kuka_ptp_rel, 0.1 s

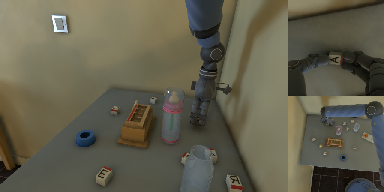R joints -51 125 16 82 -52 26 -66, 731 -746 15, 0 1 -100, -100 4 0, 28, tips 0 -27 157, 15 23 159, -15 24 159. Torso joints 661. Base. Camera 123 -755 365, 85 34 -41, 39 -92 3

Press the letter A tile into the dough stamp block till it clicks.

PTP_REL {A1 0.64, A2 0.01, A3 0.09, A4 0.26, A5 -0.65, A6 0.11, A7 0.94}
GRIP(12.1)
SET_index({index_x 0.0, index_y -1.0, index_z 0.0})
SET_middle({middle_x 0.0, middle_y -1.0, middle_z 0.0})
